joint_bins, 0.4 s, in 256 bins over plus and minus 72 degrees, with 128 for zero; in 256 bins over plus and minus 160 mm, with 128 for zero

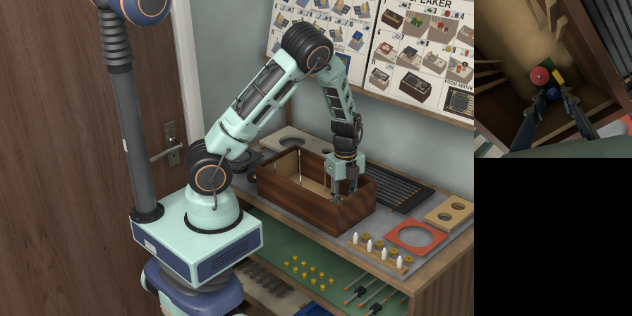R joints 32 39 27 117 -33 31 -52, 451 -70 48, 0 0 -100, 94 -34 0, 34. Torso joints 379. Base. Camera -675 -999 1090, 54 67 -51, 75 -65 -7

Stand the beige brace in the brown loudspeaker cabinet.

137 114 139 127 139 142 118 64 128 128 128 128
